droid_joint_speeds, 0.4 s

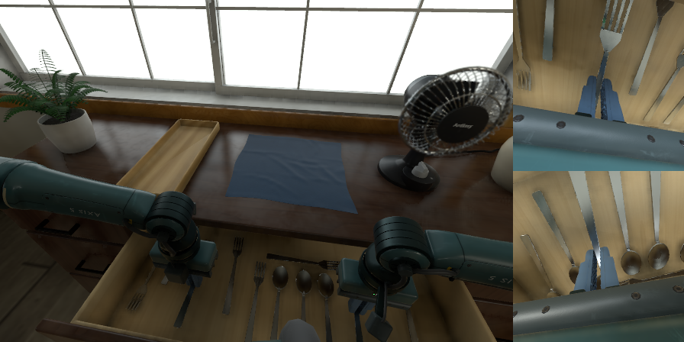R joints 71 48 -93 128 -110 84 -95, 322 -153 58, -1 0 -100, 5 100 0, 7. L joints 89 51 -114 130 -107 72 -100, 320 183 59, 0 0 -100, -3 -100 0, 9. Torso joints 245. Base. Camera 114 14 541, 77 13 -63, 16 -99 0

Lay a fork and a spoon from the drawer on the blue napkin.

[0.21, -0.11, 0.27, 0.12, 0.37, 0.29, 0.66, 1.00, 0.31, 0.26, 0.16, 0.28, 0.37, 0.24, 0.65, 1.00, 0.003, 0.000, 0.000, 0.000]
